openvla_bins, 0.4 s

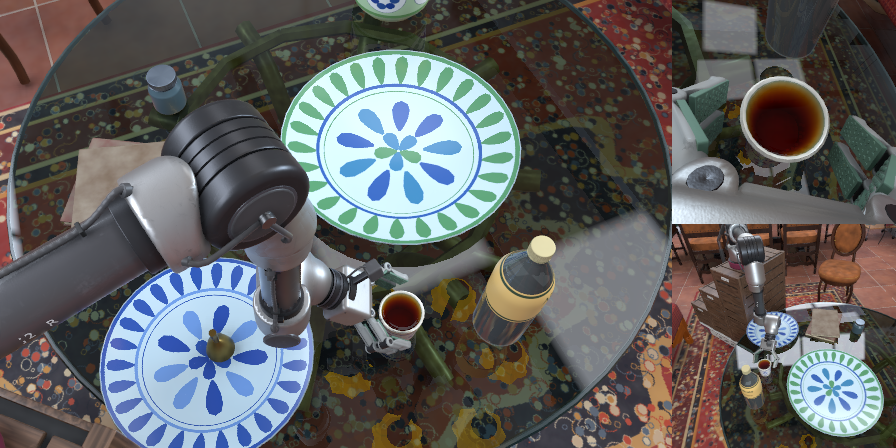R 106 155 1103, 75 33 57, -2 87 -49, 106. Camera 1104, -1 -49 -87

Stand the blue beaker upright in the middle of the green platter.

131 129 129 128 128 128 185
